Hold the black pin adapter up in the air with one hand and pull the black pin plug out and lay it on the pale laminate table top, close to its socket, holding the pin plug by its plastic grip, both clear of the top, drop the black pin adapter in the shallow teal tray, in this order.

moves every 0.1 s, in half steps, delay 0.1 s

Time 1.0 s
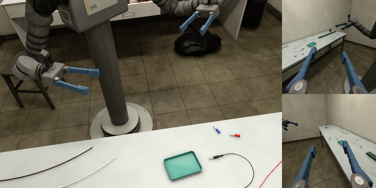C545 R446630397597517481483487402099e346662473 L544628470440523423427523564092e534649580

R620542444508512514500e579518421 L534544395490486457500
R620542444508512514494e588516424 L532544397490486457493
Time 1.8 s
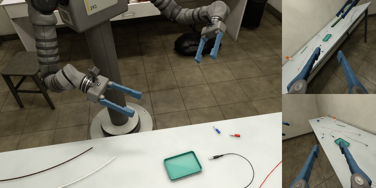C545 R486644379590533472473493404076e374667449 L554642437465537414440561551064e537650560

R621544445509512513500 L534540398490488457500e480510431
R621542445508512512494e597472446 L534540398490488457492e476510430
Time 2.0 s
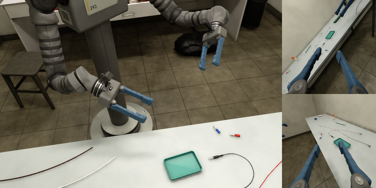C545 R495647374588537470470495405070e384666445 L557645429472539412446569548057e536650555

R624540445508510512500e567454416 L534542398490486457500e472510428
R621542445507510513494e544434391 L534542398490486457493e472506428
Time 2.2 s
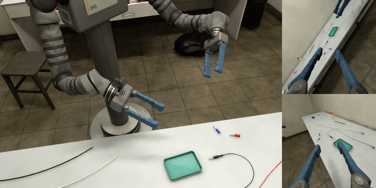C545 R506650370586540468467496406064e393664441 L560649420480539410453577544049e535650549

R618544442509512513500e544422386 L534542395490486457500e469504425
R615544442508512514494e562418399 L534542395490486457492e468500421
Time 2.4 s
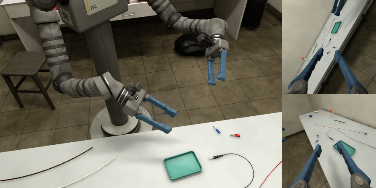C545 R516654366584544467465497406058e397660433 L563652412487539409461583540042e533651543

R615546442509512513500e584418423 L535542394490486457500e466496417
R614548444509512513489e605422446 L534544392490486457493e465490412
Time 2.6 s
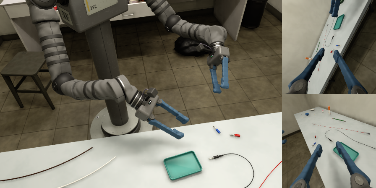C545 R526657361581548466462498408052e401653424 L565655403495537407470588537034e530651536

R608558446509514513500e617424468 L534542392492486459500e464482408
R601570453511514515495e621422481 L532542394493488460497e465472404
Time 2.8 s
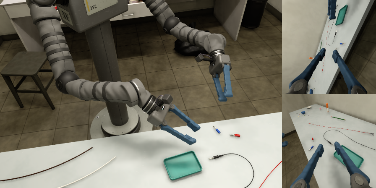C545 R535661356578552464459499409041e409647419 L568659394502535406480592534027e528650530

R582572462509514516500e608424487 L529536408494488464500
R559564473508512514500e588430492 L523530427495490472500
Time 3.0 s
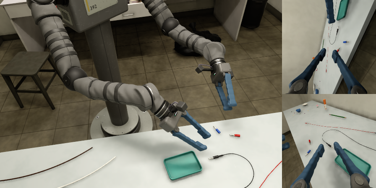C545 R543667353574556463456500410037e419640417 L571662386509532406489594531024e525648522

R536542483e558450495 L515520454496492481500
R516524491
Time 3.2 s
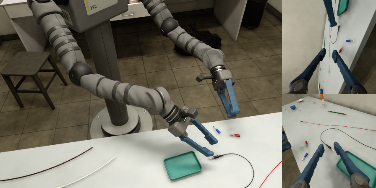C545 R548672350571560462453500412037e428634416 L573664380513530406496595530024e523645515

R507510496501502501500 L503506492
hold
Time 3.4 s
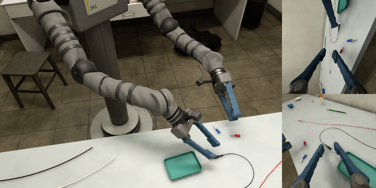C545 R549674350570560462452500412037e431631416 L573665378515529406498596529024e522643512

L500502500500500500500
R500500500
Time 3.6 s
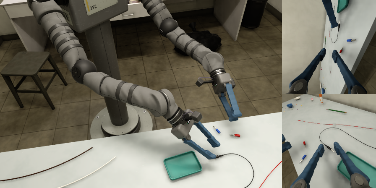C545 R550674350570561462452500412037e431631416 L574665378516529406498596529024e522643512

L500500500
hold
R501502499500500500495
R509514495e516486499
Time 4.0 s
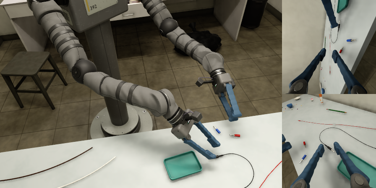C545 R550674350570561462452500412037e431631416 L574666378515529406498596529024e522643512

R517526489500500500493e531472501
R522538488e544464506
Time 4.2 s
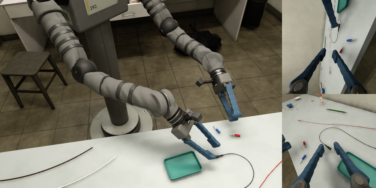C545 R550675349570561462452500412037e432630416 L574665378515529406498596529024e522643512

R520540489e548464510
R513536491
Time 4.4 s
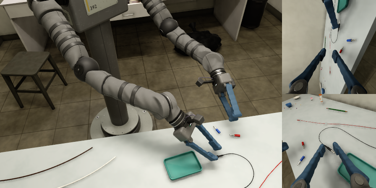C545 R552678348570561462452500412030e435627416 L574665378515529406498596529024e522643512

R509530495
R504520496
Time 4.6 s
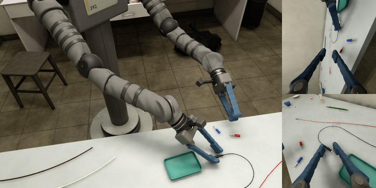C545 R553681348570561462452500412030e439625417 L574665378515529406498596529024e522643512

hold
hold
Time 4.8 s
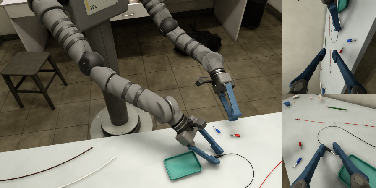C545 R553681347570560461452500412029e441624418 L573665378515529406498596529024e522643512

hold
L501502499
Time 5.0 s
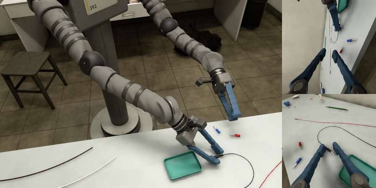C545 R554681347570561462452500412029e441623418 L573665378515529406498596529024e522643512

R503524500500502500500
R503528500500502500490
R503530500500502500490
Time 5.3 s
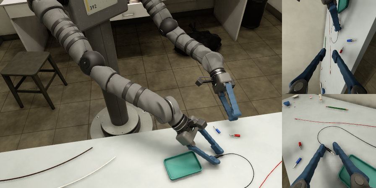C545 R554681347570561462452500412029e441623418 L573665378515529406498596529024e522643512

R503530500500500500490
R501530501501500501475
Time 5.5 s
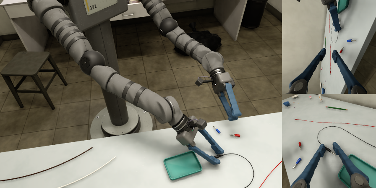C545 R554681347570560461451500413025e442623418 L573665378515529406498596529024e522643512

hold
hold
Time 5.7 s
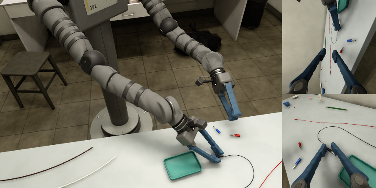C545 R554681347570560461452500412008e442623418 L573665378515529406498596529024e522643512

R498528504501502501505
hold
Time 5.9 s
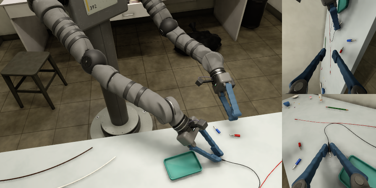C545 R554681347570560461452500413008e443622419 L573665378515529406498596529024e522643512

hold
hold
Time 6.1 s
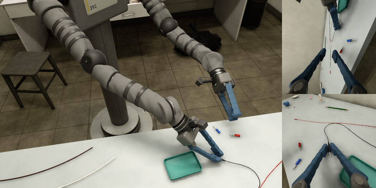C545 R554681347570560461451500413008e443622419 L573665378515529406498596529024e522643512

hold
hold
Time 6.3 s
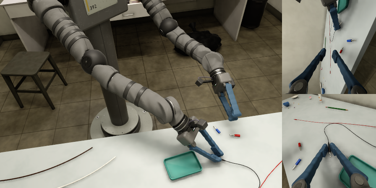C545 R554681347570560461451500413010e443622419 L573665378515529406498596529024e522643512

hold
R498526504
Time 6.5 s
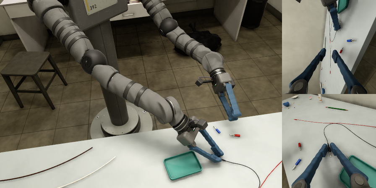C545 R554681347570560461451500413010e443622419 L573665378515529406498596529024e522643512

Re504490499
hold
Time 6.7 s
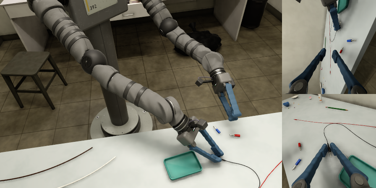C545 R554681347570560461451500413010e443622419 L573665378515529406498596529024e522643512

Re503484492
R497526503 L503504497
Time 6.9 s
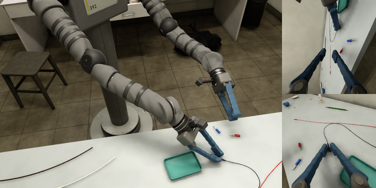C545 R554681347570560461451500413010e442621418 L573665378515529406498596529024e522643512

Re506484495
hold
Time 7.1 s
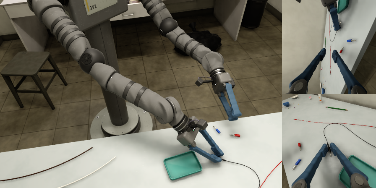C545 R554681347570560461451500413010e442620416 L573665378515529406498596529024e522643512

Re509484497
R498526504501500501500e510486499
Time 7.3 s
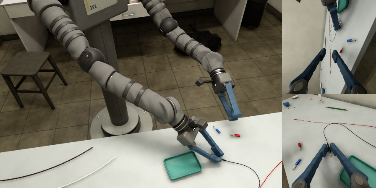C545 R554681347570560461451500413010e442618415 L573665378515529406498596529024e522643512

Re510484499
hold
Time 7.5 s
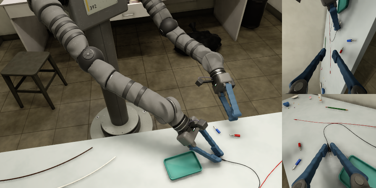C545 R554681347570560461451500413010e442616414 L573665378515529406498596529024e522643512

Re511490503
hold
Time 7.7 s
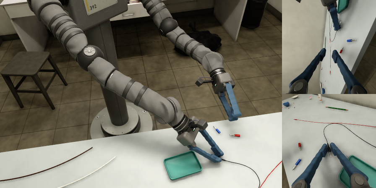C545 R554681347570560461451500413010e443614414 L573665378515529406498596529024e522643512

R498526504501498501500e512492508
R498526504501492501500
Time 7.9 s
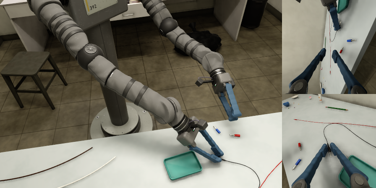C545 R554681347570560461451500413010e443613413 L573665378515529406498596529024e522643512

R498524504501484501500
R498522504500478500500
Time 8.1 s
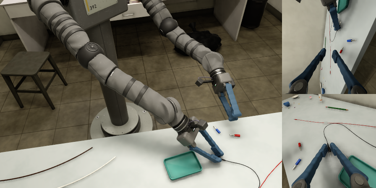C545 R554681347570560462452500412010e444612413 L573665378515529406498596529024e522643512

R495524507500476500495e535522544
R494526508499482499495e530514538
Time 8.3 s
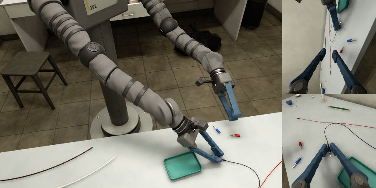C545 R555681347572561466457500410011e445613415 L573665378515529406498596529024e522643512

R494526508500490500495e519510523
Re503510509 L501502499
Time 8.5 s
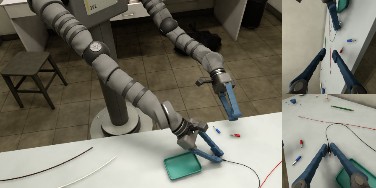C545 R555681347574561470462500407011e449613419 L573665378515529406498596529024e522643512

hold
hold
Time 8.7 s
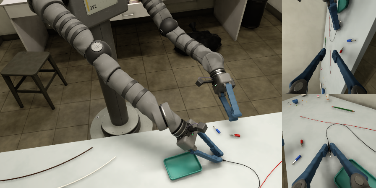C545 R555681347575560471464500407007e449613419 L573665378515529406498596529024e522643512

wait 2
R498508504e485506487 L500502497
R500492503501498501500e458500460 L499502496
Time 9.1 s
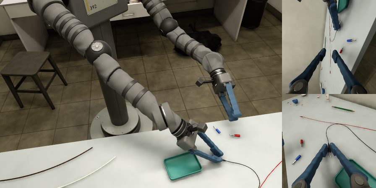C545 R555681347575560471464500407007e449613419 L573665378515529406498596529024e522643512

R500470503497496500500 L495502494
R501450504490492498500 L492500494
